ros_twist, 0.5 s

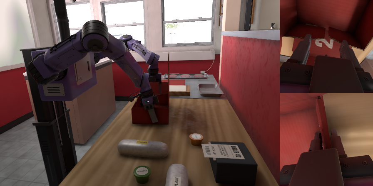R 510 -72 852, 28 -6 -96, 1 -100 7, 24. L 484 195 911, 1 0 -100, -100 -2 -1, 67. Base. Camera 605 -975 1264, -17 94 -29, 99 16 -6

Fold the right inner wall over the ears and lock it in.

right_twist: {linear: {x: 0.000, y: 0.002, z: 0.000}, angular: {x: 0.00, y: 0.00, z: 0.00}}
right_gripper: {position: 0.009}
left_twist: {linear: {x: 0.000, y: 0.000, z: 0.000}, angular: {x: 0.00, y: 0.00, z: 0.00}}
left_gripper: {position: 0.067}
cmd_vel: {linear: {x: 0.000, y: 0.000}, angular: {z: 0.000}}
